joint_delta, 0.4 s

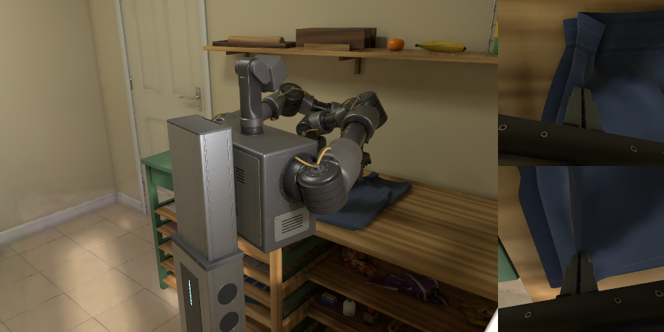R joints 109 -21 -107 89 -65 18 5, 398 133 45, -1 1 -100, 27 -96 -1, 2. L joints 104 12 -123 67 -57 13 -32, 698 172 41, 26 -3 -97, -3 -100 2, 2. Torso joints 619. Base. Camera -599 -950 704, 52 78 -34, 82 -57 -4

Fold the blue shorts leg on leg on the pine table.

R512506523501502508502499 L509537518521513510498499 B500500500
